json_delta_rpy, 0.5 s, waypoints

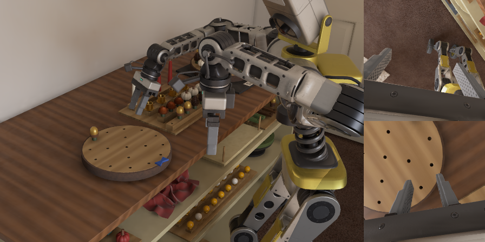R 529 -222 117, 35 24 -90, 56 -83 0, 41. L 296 342 356, 0 0 -100, 0 -100 0, 110. Base. Camera 358 1282 914, 0 -87 -49, -100 -2 3

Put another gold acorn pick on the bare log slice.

{"right": {"position": {"x": -126.4, "y": -82.2, "z": -2.5}, "rotation": {"roll": 0.3, "pitch": 0.2, "yaw": 6.1}}, "left": {"position": {"x": -0.1, "y": 0.0, "z": 0.0}, "rotation": {"roll": 0.1, "pitch": 0.0, "yaw": 0.0}}, "base": {"forward": -0.1, "left": 0.0, "turn_left": 0.0}}
